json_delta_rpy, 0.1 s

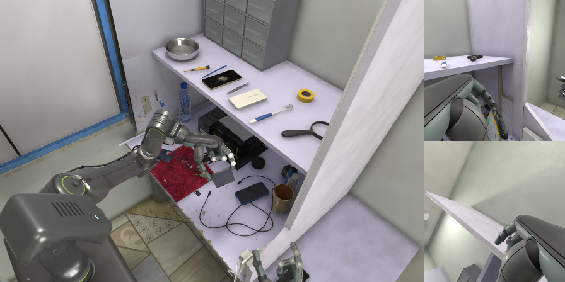R 477 -187 356, 35 82 46, 71 -55 43, 60, tips 18 3 148, 18 109 149, 8 52 88, -12 47 78, -26 47 71. L 529 109 374, 1 -64 -77, -88 36 -30, 45, tips 18 -14 148, 18 -98 149, 8 -54 74, -12 -51 67, -26 -50 61. Camera 116 -314 1131, 46 52 -72, 77 -63 3

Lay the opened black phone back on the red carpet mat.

{"right": {"grip": 0.53}, "left": {"position": {"x": 5.6, "y": 15.9, "z": -11.6}, "rotation": {"roll": 1.9, "pitch": 0.4, "yaw": 2.2}, "grip": 0.25}}
